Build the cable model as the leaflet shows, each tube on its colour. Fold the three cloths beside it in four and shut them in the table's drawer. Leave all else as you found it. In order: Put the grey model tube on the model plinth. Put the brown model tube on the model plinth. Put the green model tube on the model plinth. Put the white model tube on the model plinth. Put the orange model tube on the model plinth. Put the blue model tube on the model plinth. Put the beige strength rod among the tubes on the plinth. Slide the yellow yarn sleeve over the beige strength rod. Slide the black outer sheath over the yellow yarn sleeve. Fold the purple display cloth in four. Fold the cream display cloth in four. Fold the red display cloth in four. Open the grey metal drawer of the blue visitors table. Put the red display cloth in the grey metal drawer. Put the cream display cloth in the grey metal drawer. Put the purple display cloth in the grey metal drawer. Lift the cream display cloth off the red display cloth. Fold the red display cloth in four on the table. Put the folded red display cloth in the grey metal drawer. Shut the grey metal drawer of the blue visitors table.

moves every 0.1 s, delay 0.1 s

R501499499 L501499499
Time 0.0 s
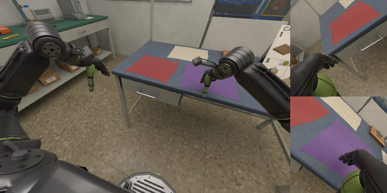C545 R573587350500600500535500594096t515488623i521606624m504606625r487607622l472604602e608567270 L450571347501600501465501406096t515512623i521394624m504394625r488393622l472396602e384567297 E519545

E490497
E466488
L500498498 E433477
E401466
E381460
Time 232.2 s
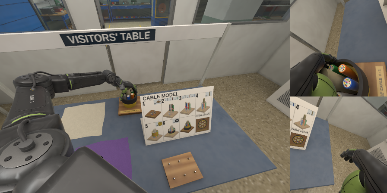C545 R619576269500600500536500593096t515479618i521615619m504615621r488616617l472610598e620550173 L473633387501600498424499435096t516522618i521391622m504392625r487397623l472397603e403562322 E530545

Lt501506496i500489493m500489493r500484491
L500499499t499502498m500491494
Li500497498r500491494l500495495
Lm500498499l500496496
hold
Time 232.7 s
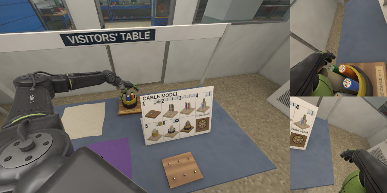C545 R619576269500600500536500593096t515479618i521615619m504615621r488616617l472610598e620550173 L473633388501600498424499435096t515528614i521379615m504379616r487379613l472385594e403561322 E530545

hold
L500492499
L500485499
L500476499
L500469499
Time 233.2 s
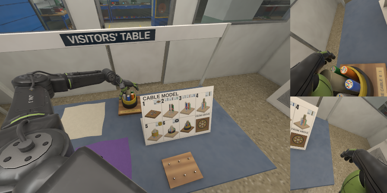C545 R619576269500600500536500593096t515479618i521615619m504615621r488616617l472610598e620550173 L473629387500600498424499435096t515527614i521379615m504379616r487378612l472382591e402560321 E530545

L500460499
L499454498501500501500t500499500
L497452494
L493455489t500499501i500501501r500502502l500502502
L486460482500498500500t500496502i500504502m500502501
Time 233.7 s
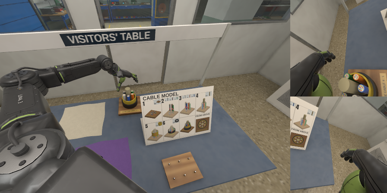C545 R619576269500600500536500593096t515479618i521615619m504615621r488616617l472610598e620550173 L472607386500600500424500435096t515526614i521379615m504379616r487378612l472382591e398555318 E530545

L480465475500497500500t501498502m500504503r500504503l500502502
L477468470500497500500i500502501m500501500l500502502
L476470468499497500500t500495502i500503501m500501500r500504502l500503503
L479472466499496500500t500498501i500502502m500503502
L486474466499496500500t500498501i500499500m500500501r500504502l500504503
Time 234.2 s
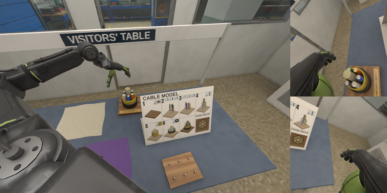C545 R619576269500600500536500593096t515479618i521615619m504615621r488616617l472610598e621550173 L461590372500600500427500431096t515522617i521384617m504381617r487383616l471386595e387553304 E530545

L498479467499496500500t500497501i500502501m500502501r500503502
L509485470499496500500t500499501i500505503m500505503r500504503l500504503
L515491475500496500500t500498501i500505503m500505503r500503503l500504503
L516495480500497500500t500499501m500505504r500504503l500505503
L514497486499498500500t500498502i500504503m500504503r500504502
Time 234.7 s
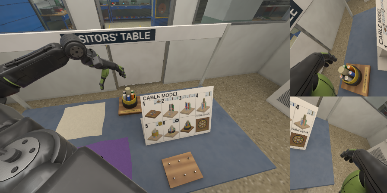C545 R619576269500600500536500593096t515479618i521615619m504615621r488616617l472610598e621550173 L462582358500600500433500426096t515519619i521388620m504386621r487388619l472391599e384552299 E530545

L510497490499498500500m500504503
Lt500496502i500504502m500504502
Li500504501m500502500
L500499499t500491502i500506502m500503500
Lt500499500i500501500m500501500
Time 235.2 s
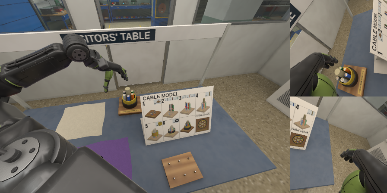C545 R619576269500600500536500593096t515479618i521615619m504615621r488616617l472610598e621550173 L466581353499600499435499424096t515515621i521394624m504392624r488392621l472395601e385552301 E530545

Lt500494502i500503501m500502501
Lt500488503i500505501m500504501 B495501506
Lt500501501i500497500m500499501l501502502 B487502517
L497499497t500506499m500498500 B477503530
L495498495501500499500t500509498l501501501 B468504541
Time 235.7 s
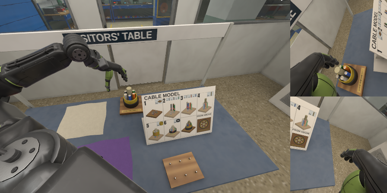C545 R619576268500600500536500593096t515479618i521615619m504615621r488616617l472610598e619550172 L466581352499600499435498424096t515507624i521396624m504394625r488392621l472395602e381552296 E530545

Ll500499499 B459505551
B452506560
B446506567
B442506574
B440506576
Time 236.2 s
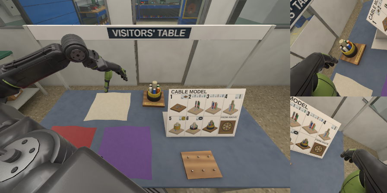C545 R619576268500600500536500593096t515479618i521615619m504615621r488616617l472610598e620550173 L466581352500600500435500424096t515513623i521393624m504392625r488392621l473398603e380552294 E530545

B439506578
B439506578
B441505575
B444505571
B449505565
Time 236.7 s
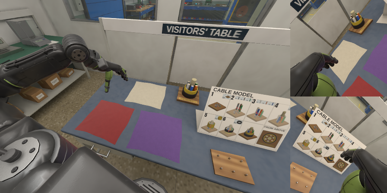C545 R620576269500600500536500593096t515479618i521615619m504615621r488616617l472610598e621550174 L466581353500600500435500424096t515513623i521393624m504392625r488392621l473398603e382552295 E530545

B456505556
B463505547
B472504536
B482503524
B491501511
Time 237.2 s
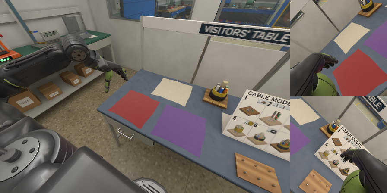C545 R620575269500600500536500593096t515479618i521615619m504615621r488616617l472610598e622550175 L466581353500600500435500424096t515513623i521393624m504392625r488392621l473398603e385552300 E530545

hold
hold
hold
hold
hold
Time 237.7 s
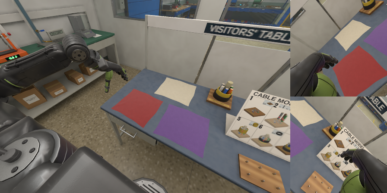C545 R619576269500600500536500593096t515479618i521615619m504615621r488616617l472610598e620550173 L466581353500600500435499424096t515513623i521393624m504392625r488392621l473398603e384552300 E530545

hold
hold
hold
hold
R500502499 L500502499
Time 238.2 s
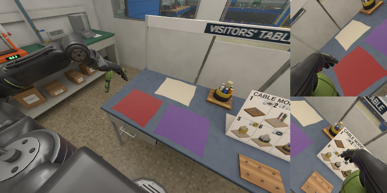C545 R619576269500600500536500593096t515479618i521615619m504615621r488616617l472610598e621550173 L466581353500600500435500424096t515513623i521393624m504392625r488392621l473398603e385552300 E530545

R499507499e500508500 L500507499e500508500
R499514499e500516500 L499514499e500517500
R499521499e500522500 L499521499e500522500
R500525499e500523499 L500525499e499522499
R500525499e500523499 L500525499e499521499
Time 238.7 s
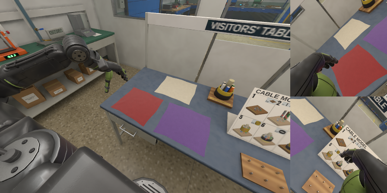C545 R619577269500600500536500593096t515479618i521615619m504615621r488616617l472610598e621551173 L466582353500600500435500424096t515513623i521393624m504392625r488392621l473398603e385553300 E530545

R500522500e500521500 L500521500e500521499
R500519500e500520500 L500519500e500521500
R500518500e500520500 L500519500e500521500
R500519499e500521500 L500520499e500520500
R500520499e500521500 L500520499e500521500
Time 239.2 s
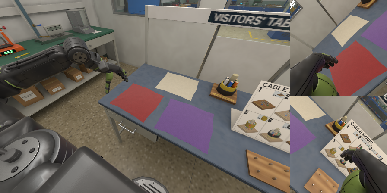C545 R619577269500600500536500593096t515479618i521615619m504615621r488616617l472610598e621551173 L466583353500600500435500424096t515513623i521393624m504392625r488392621l473398603e384553300 E530545

R500520499e500521500 L500519499e500521500
R500519500e500520500 L500518500e500521500
R500516500e500520501 L500516500e501520501
R500509500e501515502 L500509500e501516502
L500503500
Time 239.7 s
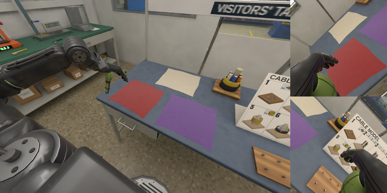C545 R620576269500600500536500593096t515479618i521615619m504615621r488616617l472610598e621550173 L466581353500600500435500424096t515513623i521393624m504392625r488392621l473398603e385553301 E530545

hold
hold
hold
hold
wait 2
R500500500 Lt500499500i500501500m500501500
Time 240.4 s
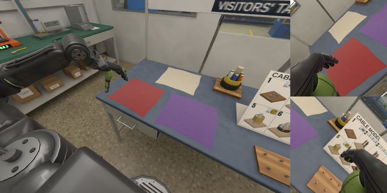C545 R620576269500600500536500593096t515479618i521615619m504615621r488616617l472610598e621550174 L466581353500600500435500424096t515513623i521393624m504392625r488392621l473398603e385552301 E530545

Lr500501501
Ll499498499
Li500501501m500501501r500501501
Li500502501r500501500
Li500500501
hold
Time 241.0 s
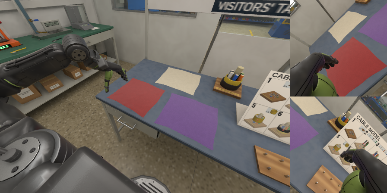C545 R619576269500600500536500593096t515479618i521615619m504615621r488616617l472610598e621550174 L466581353500600500435500424096t515512623i521395624m504394626r488393622l472396603e385552301 E530545

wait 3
Ri500499500
Rt500503502i500497502m500498501r500499500
Rt500506504i500494504m500495503r500496502l499501499
Rt500508504i500490505m500493504r500494504l499498502
Rt500507503i500493503m500493503r500493504l500496503
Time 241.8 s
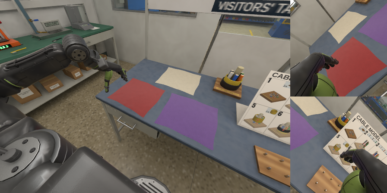C545 R619576269500600500536500593096t515482621i521611622m504612622r488614618l472609599e621550174 L466581353500600500435500424096t515512623i521396625m504394626r488393621l472396603e385552301 E530545

Rr500494503l500496503
Rm500498501
hold
hold
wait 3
E488501
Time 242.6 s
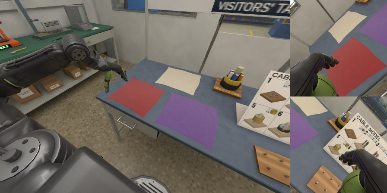C545 R619576269500600500536500593096t515488623i521606624m504607625r488607621l472605602e621550174 L466581353500600500435500424096t515512623i521396625m504394626r488393621l472396603e385552301 E530545

E462504
E430507
E406510
E401510
E418508
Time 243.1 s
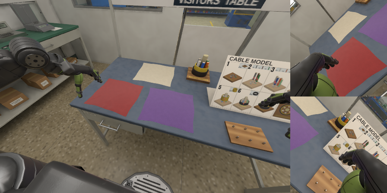C546 R603575302500600500507500600096t515488623i521606624m504607625r488607621l472605602e632549211 L432580339500600500459500409096t515512623i521396625m504394626r488393621l472396603e369551265 E513547

hold
hold
hold
hold
hold
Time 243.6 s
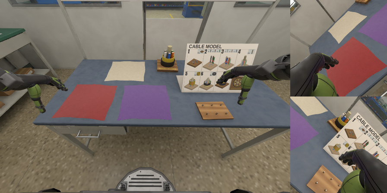C548 R584575324500600500484500599096t515488623i521606624m504607625r488607621l472605602e632548242 L409580321500600500481500402096t515512623i521396625m504394626r488393621l472396603e364551235 E500548

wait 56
R496501503t500501500i500499500m500498500r500499500l500499501 L504501503t500499501i500499500m500501500r500501500
R491504507t500503501i500497501m500496500r500496500l500497502 L509503508t500497502i500502501m500504500r500504500l500502501
R486507511 L515505513
R481509515t500506501i500494501m500495500r500495500l500496502 L519507518t500494501i500504501m500504500r500505500l500504502
R476511519500499500500t500504501i500497501m500499500r500495500 L524509522500501500500i500503500m500504500r500504500
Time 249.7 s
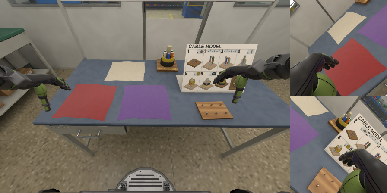C548 R579577328500600500484500599096t515490624i521603625m504603625r488603621l472602604e631546249 L414581325500600500481500402096t515510623i521398626m504397626r488397622l472400605e365551243 E500548

R472513522t500507501i500496501m500499500r500494500l500496502 L528511526t500494501m500504500r500505500l500503501
R471513523t500504500i500495500m500495500r500495500l500499500 L530511527m500504500r500505500
R470513523t500509500i500490500m500489500r500494500l500496502 L531511527t500492500i500503498m500504499r500505500l500503501
R470513522501499500500t500502500i500499500m500498500r500497500e484491534 L530510526501501500500i500503498m500504499r500505500
R470514522t500502500i500498500m500496500r500495500l500491504 L530510526t500493499i500504498m500505500r500505500l499502501
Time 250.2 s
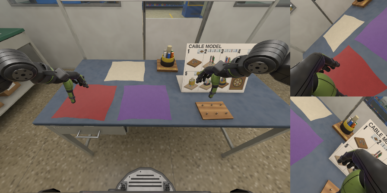C548 R564584340500600499483501599078t515501625i521592626m504594625r488594621l472597606e625542267 L429587338500600499480499402080t515500625i521406627m504404625r488405621l473409608e370553264 E500548

R470513522t500503500i500496500m500495500r500494500 L530510526t500497499m500506500r500505500e517501538
R471513522t500509500i500490500m500489500r500489500l501493502 L530511526t500495500i500505500m500506501r500505500l499503500
R470513522500499500500t500510500i500490500m500489500r500495500l501496500 L530510526t500495500i500506500m500505500r500505500
R471513522t500501500i500501500m500499500r500497500 L530510525500501500500t500495500m500505500r500505500l500504500
R472514523t500506500i500498500m500498500r500497500l500497500 L530510525t500495500i500505500m500505500r500505500l500504500
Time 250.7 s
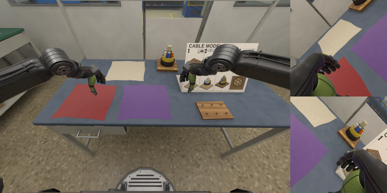C548 R548591353500600499482501598060t515509625i521584626m504584625r488585621l473586609e614541284 L445593353500600499479499402065t515492624i521413625m504412625r488412621l473413609e381555284 E500548

R474514524t500507500i500496500m500495500r500495500l500495500 L530511526t500496500i500505500m500510500r500505500l500505500
R476516526501499500500t500509499i500490499m500495500r500495500e474503525 L529512527501501500500t500495500i500505500m500505500r500505500l500505500
R480518528t500503500i500496500m500495500r500495500l500496500 L527513527i500505500m500505500r500505500l500504500
R484519529t500503500i500495500m500495500r500496500l500497500 L524516528t500496500i501505500m500504500r500505500
R488521530t500503500i500498500m500498500 L521519528t500496500i501505500r500504500
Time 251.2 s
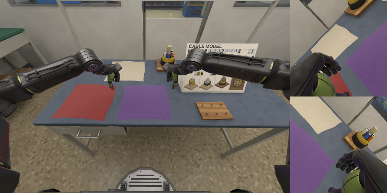C548 R536601367501600499481501598049t515516625i521579626m504580625r488579621l473580609e600545297 L461601367500600499477499403051t515486624i521420625m504420625r488420621l472420609e396559298 E500548

R490521530t500502500i500497500m500497500 L517522529t500496500i500502500m500501500
R492522528t500506499i500496499 L513524527t500498500i500501500m500501500
R493524523t500499500i500499500 L510525522t500495500i500503500m500502500
R496524517t500499500 L506525515t499500500i500501500m500501500
R498522508i500502500e488511506 L503523508
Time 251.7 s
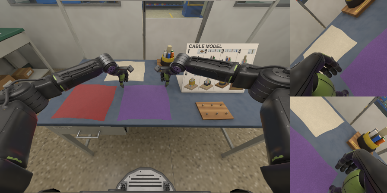C548 R531614382500600499481501598041t515520624i521575625m504576625r488577621l473579609e589553304 L469614381500600499478499403041t515481624i521425625m504424625r488423621l473421609e408565304 E500548

R500519502i500501500 L501520502t500502500i500499500
R500514499 L500515499
R501510499 L499511498501500501500
R500505499 L500505499
hold
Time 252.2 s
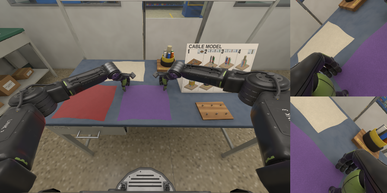C548 R530623384500600500481500598043t515518624i521576625m504576625r488577621l473579609e587557305 L469623383500600500477500403043t515482624i521424625m504424625r488423621l472421609e409569304 E500548

hold
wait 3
R501498499
hold
hold
hold
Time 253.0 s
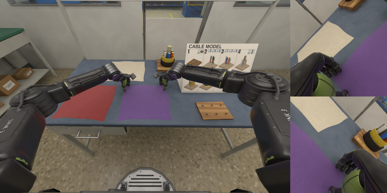C548 R531623384500600500481500598043t515518624i521576625m504576625r488577621l473579609e587557305 L470623383500600500477500403043t515482624i521424625m504424625r488423621l473421609e409569304 E500548

R500502499 L500501499
R500507499 L500507499
R500509499 L500509499
R500506499 L500506499
R500503499 L500504498
R500503499 Lm499499500
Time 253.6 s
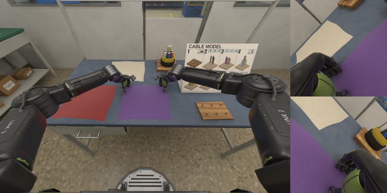C548 R531626384500600500481500598043t515518624i521576625m504576625r488577621l473579609e587559305 L470626383500600500477500403043t515482624i521425625m504425625r488423621l473421609e410571304 E500548

R500504499
Rm499500500 L500503499499500500500i500499500
Lt500501500
L500504499i500499501m500499501
hold
